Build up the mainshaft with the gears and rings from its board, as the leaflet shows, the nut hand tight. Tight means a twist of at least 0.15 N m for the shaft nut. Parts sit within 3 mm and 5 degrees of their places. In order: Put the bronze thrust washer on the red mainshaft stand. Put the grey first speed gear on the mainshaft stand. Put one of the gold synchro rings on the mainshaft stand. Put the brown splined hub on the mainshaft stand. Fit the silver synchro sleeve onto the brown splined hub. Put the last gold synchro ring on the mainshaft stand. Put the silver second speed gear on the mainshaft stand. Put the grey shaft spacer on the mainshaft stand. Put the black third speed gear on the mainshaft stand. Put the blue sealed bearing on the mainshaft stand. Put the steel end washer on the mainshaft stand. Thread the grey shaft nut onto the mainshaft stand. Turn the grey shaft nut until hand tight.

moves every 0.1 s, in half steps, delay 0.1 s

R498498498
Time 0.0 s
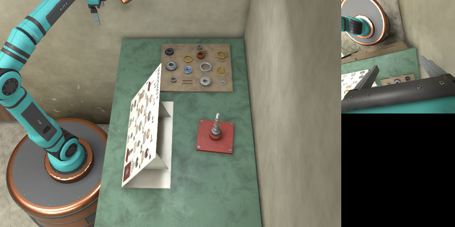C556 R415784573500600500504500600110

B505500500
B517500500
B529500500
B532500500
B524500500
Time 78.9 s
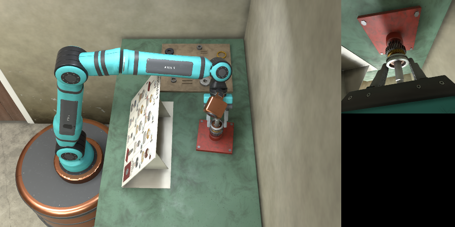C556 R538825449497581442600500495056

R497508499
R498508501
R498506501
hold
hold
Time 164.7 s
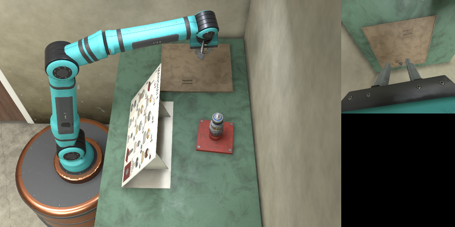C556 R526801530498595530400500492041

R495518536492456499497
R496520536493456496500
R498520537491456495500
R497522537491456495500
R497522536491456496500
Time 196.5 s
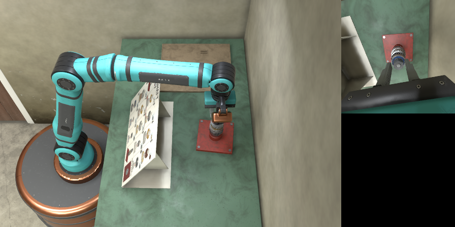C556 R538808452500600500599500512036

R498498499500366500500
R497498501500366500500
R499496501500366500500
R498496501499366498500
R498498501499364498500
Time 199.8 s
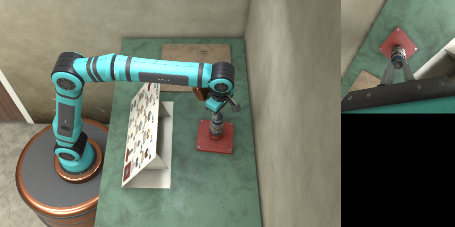C556 R538808452500600500433500426024

R497498500500616500500
R497498501500630500500
R496498498500636500500
R496498499500636500500
R496498500500636500500
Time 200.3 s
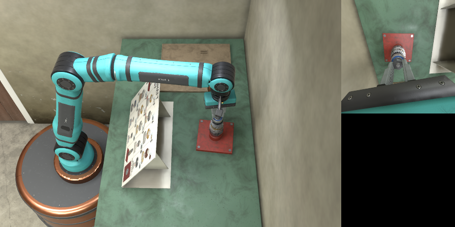C556 R538808452500600500400500501024

R496498499500636500500
R496498500500636500500
R494498499500636500500
R494498500500636500500
R496498500500636500500
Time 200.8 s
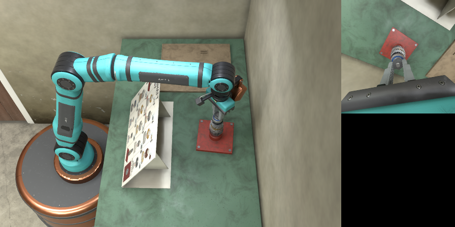C556 R538808452500600500449500586024

R496498501500636500500
R494498501500636500500
R494498501500636500500
R494498502500636500500
R494498501501636502500
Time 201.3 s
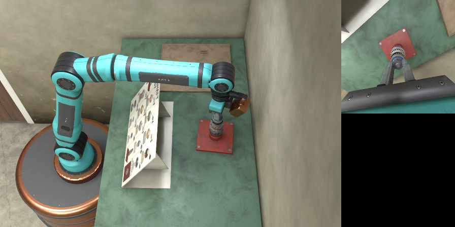C556 R538808451500600500548500588024

R496498501501636502500
R496498502502636501500
R495498502502636501500
R496498501500636500500
R496498502500638500500
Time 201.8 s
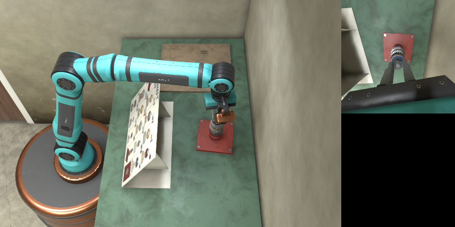C556 R538808451500600500600500504024

R496498503500638500500
R496498501500636500500
R497498502500622500500
R497498503500586500500
R497498501500548500500
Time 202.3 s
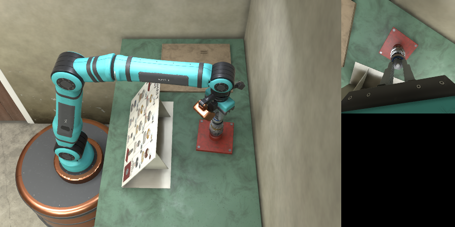C556 R538808451500600500555500417024

R497498501500520500500
hold
hold
hold
R497498501500500500512
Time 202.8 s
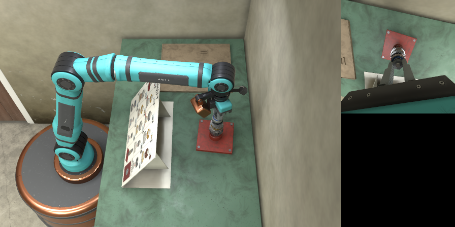C556 R538808451500600500536500407024

hold
hold
hold
R497498501500492500500
R497498501500470500500
R497498501500442500500
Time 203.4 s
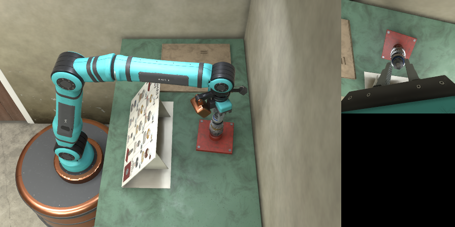C556 R538808452500600500537500407036

R497496501500408500500
R499496502500384500500
R499496502500370500500
R498498501500366500500
R497498499500364500500
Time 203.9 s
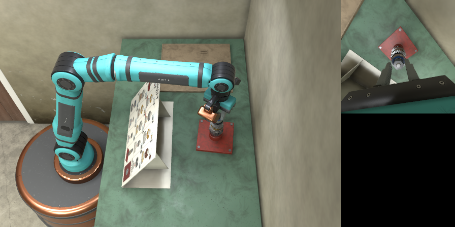C556 R538808452500600500588500452036

R498498501500364500500
R498498500500364498500
R498498502500366498500
R497496501501366498500
R497496501500366500500
